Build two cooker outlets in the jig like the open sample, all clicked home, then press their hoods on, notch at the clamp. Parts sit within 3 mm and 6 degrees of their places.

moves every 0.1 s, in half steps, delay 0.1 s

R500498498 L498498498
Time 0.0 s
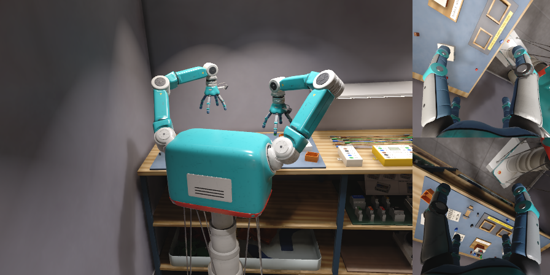C522 R581647632500600501407500537126t500427623i572500623m500572623r428500623e618584570 L500634688500600499593500463126t500573623i573500623m500427623r427500623e436594658

R506496489500502500500 L502498488502500502500
R519496473500504500500 L507500475503500505500
R538494448502508500500 L511502461504500509500
R555490425502514500500 L513504454504500511500
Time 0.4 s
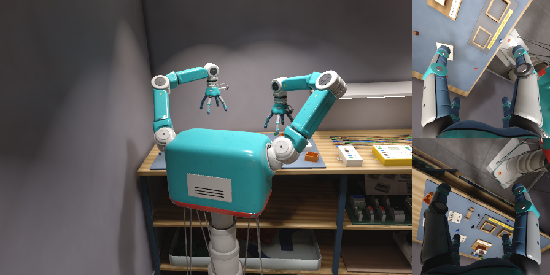C522 R584647628500600501408500539126t500427623i572500623m500572623r428500623e620584567 L501635685497600501593503463126t500573623i573500623m500427623r427500623e436593657

R567488411502518500500 L514506448504500511500
R570490407502522500500 L514506444504500513500
R570490407502526500500e558566397 L515508440506500513500
R572490406502528500500 L518508436505500515500
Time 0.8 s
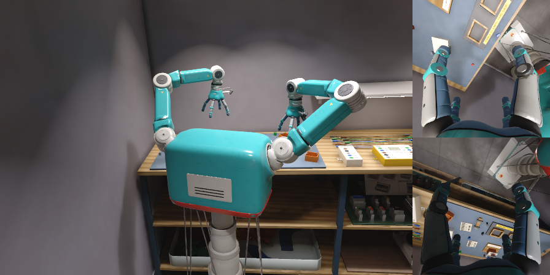C522 R598646609499600503415498552126t500427623i572500623m500572623r428500623e631591547 L503637674488599504592513464126t500573623i573500623m500427623r427500623e439590655

R572490406502528500500 L518508434505500515500
R570490405502530498500 L519510432505502515500
R570490405502530498500 L517510432505502515500e541478475
R572490408502530500500e506596422 L516510434507500516500
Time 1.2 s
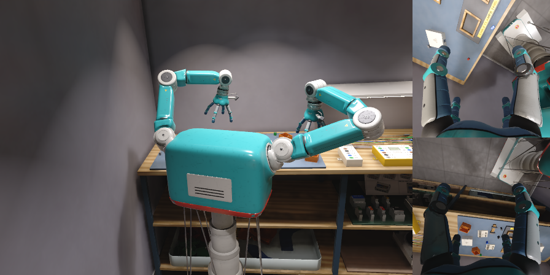C522 R613644589500600505428496570126t500427623i572500623m500572623r428500623e640610525 L507639660477597509590525464126t500573623i573500623m500427623r427500623e446586652

R564490420500526500500e496570436 L515508442506500513500
R548492438500520498500e487542447 L512504457502500509500
R535492454500514498500e481520450 L507502471503500507500
R530494459500512500500e474504453 L507504473503500507500
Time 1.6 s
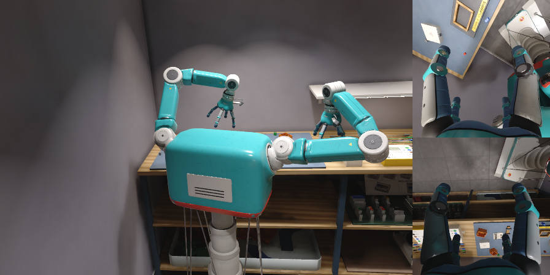C522 R625643573501600507441495581126t500427623i572500623m500572623r428500623e640627511 L510641649468594513587534465126t500573623i573500623m500427623r427500623e454582646

R535494454500512500500e467500447 L508504467502500509500
R548492438502516498500e452500432 L510504457502500509500
R559490421502520498500e439498424 L513506450504500511500
R562490416500520498500e437496431 L514506448506500513500
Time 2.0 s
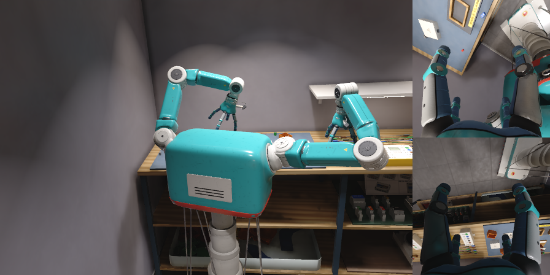C522 R634642561502600508451494587126t500427623i572500623m500572623r428500623e632627498 L512642641462591515585541466126t500573623i573500623m500427623r427500623e460581643

R559492423500516500500e443490447 L513506452504500511500
R543494445500510500500e454486463 L512506459502500509500
R527496464500506498500e466486477 L508506467502500509500
R513496482e482492488 L504502480
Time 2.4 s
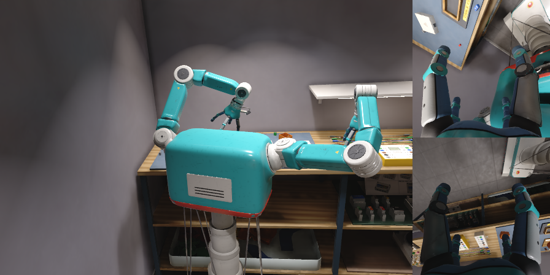C522 R645641546503600508460494592126t500427623i572500623m500572623r428500623e619625486 L514644631455587518581549467126t500573623i573500623m500427623r427500623e469579638

L501498492
hold
L500500500500500500500
hold
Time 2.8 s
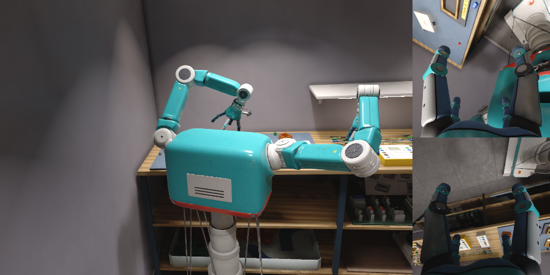C522 R646640545504600508461494592126t500427623i572500623m500572623r428500623e617624485 L515644629454587519580550467126t500573623i573500623m500427623r427500623e471579636

hold
L498496500
hold
L500496498
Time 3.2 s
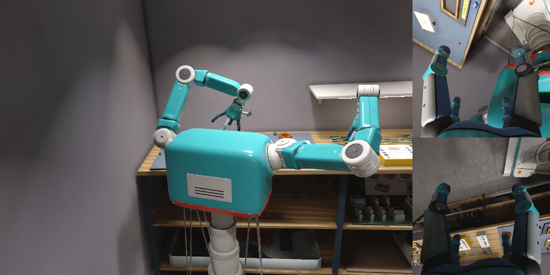C522 R646640545504600508461494592126t500427623i572500623m500572623r428500623e617624485 L515644629454587519580550467126t500573623i573500623m500427623r427500623e471579636

R500496498
hold
hold
R498494500e491486496 L500494500e501504508
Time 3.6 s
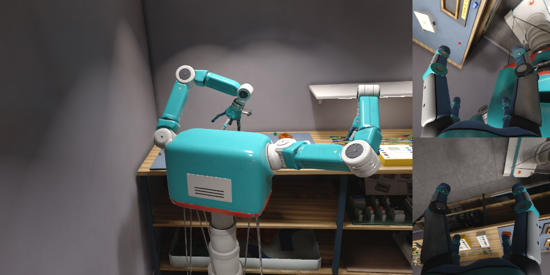C522 R646640545504600508461494592126t500427623i572500623m500572623r428500623e617624485 L515644629454587519580550467126t500573623i573500623m500427623r427500623e471579636

R498486500e471452491 L500484500e502506525
R498470498e461426489 L498470500e502500535
R498456500e472426495 L498456500e502490533
R500446500e488438500 L500446498e503484527
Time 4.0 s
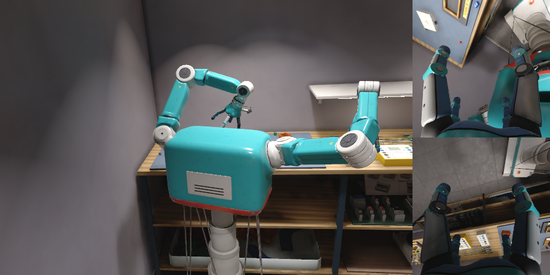C522 R646636545504600508461494592126t500427623i572500623m500572623r428500623e612615484 L515639629454587519580550467126t500573623i573500623m500427623r427500623e472580640

R502448498e496448499 L500448498e502482521
R500456500e498454500 L500456500e503480517
R498460500e498458498 L498460500e503478515
R498460500e496456497 L500460500e504476513
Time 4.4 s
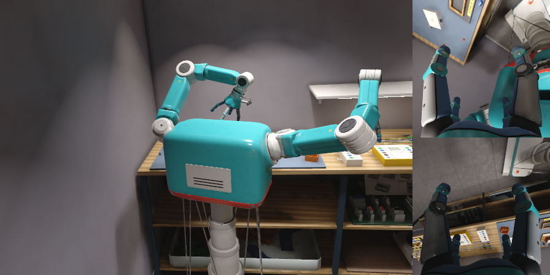C522 R646625545504600508461494592126t500427623i572500623m500572623r428500623e611603484 L515629629454587519580550467126t500573623i573500623m500427623r427500623e472575645

R500460498e496456497 L500460498e504476513
R500458498e498456500 L500458498e504476513
R500456500e498454500 L498456500e504476513
R500456500e498454500 L500456500e503478515
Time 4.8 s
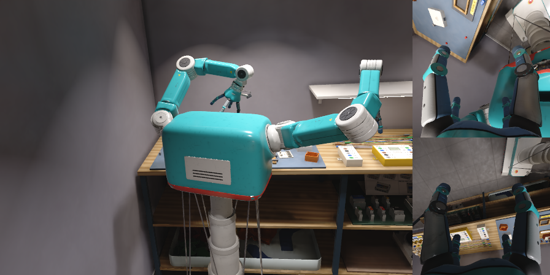C522 R646617545504600508461494592126t500427623i572500623m500572623r428500623e610593484 L515620629454587519580550467126t500573623i573500623m500427623r427500623e473570647

R500460500e498456500 L500460500e505480515
R500468500e496460497 L500470500e505482515
Re496476497 L500484500e504488509
hold
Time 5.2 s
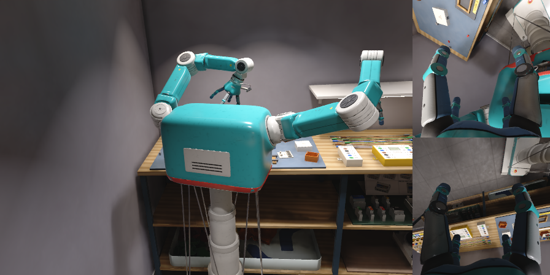C522 R646609545504600508461494592126t500427623i572500623m500572623r428500623e610584483 L515613629454587519580550467126t500573623i573500623m500427623r427500623e474566650

hold
hold
hold
hold
B500500502
